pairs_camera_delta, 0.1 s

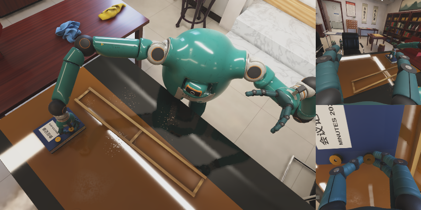R -456 128 1136, -10 49 86, 70 -59 41, 19, tips 0 -19 145, 12 18 146, -12 17 146. L 364 19 751, -89 39 -24, -45 -82 36, 126, tips 0 75 145, 12 -74 147, -12 -74 147. Base. Camera 1904, 9 -50 -86

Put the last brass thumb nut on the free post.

R: position x=-1 y=-1 z=+0 rotation rx=-2.8 ry=+13.5 rz=+23.8 grip=-15 thumb thumb_x=+0 thumb_y=+8 thumb_z=-3 index index_x=+0 index_y=-6 index_z=-2 middle middle_x=+0 middle_y=-4 middle_z=-1 | L: position x=+0 y=+0 z=+0 | base forward=+0 left=+0 turn_left=+0.0
